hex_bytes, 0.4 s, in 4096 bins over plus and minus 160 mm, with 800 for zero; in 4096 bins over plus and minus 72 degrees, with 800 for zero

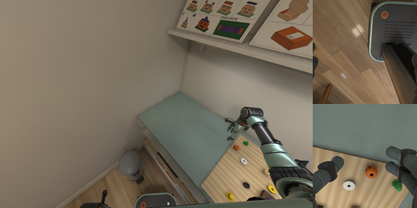R 517 672 357, 0 100 0, 56 0 83, 57, tips 0 -38 145, 12 36 147, -12 36 146. L -250 809 -27, 0 100 0, 100 0 4, 126, tips 0 75 145, 12 -74 147, -12 -74 147. Base. Camera 1613, 0 72 70, 100 0 0

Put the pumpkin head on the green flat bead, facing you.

7CD7F78027FD8048008BC8008008008008008008008008007E281F7F28028058000008008008008008008008008008007ED802804
